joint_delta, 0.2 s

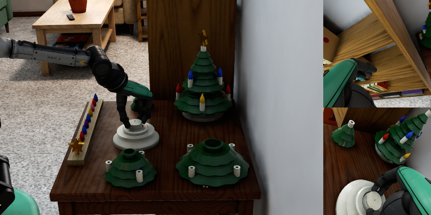R joints 9 87 -19 95 99 -36 -23, 488 -457 59, 1 0 -100, 94 35 1, 31, tips 15 23 124, 24 70 125, 6 70 125, -10 42 56, -22 42 51. L joints 109 11 -79 95 65 -98 80, 490 -84 323, 0 0 -100, -100 0 0, 96, tips 15 12 123, 21 -106 124, 4 -106 125, -13 -107 122, -28 -104 102. Torso joints 222. Camera 169 -1526 605, 31 85 -42, 93 -36 -3

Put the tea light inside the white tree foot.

R502494499499492498502485t501511498i499495499m500494498r500499500l500500500
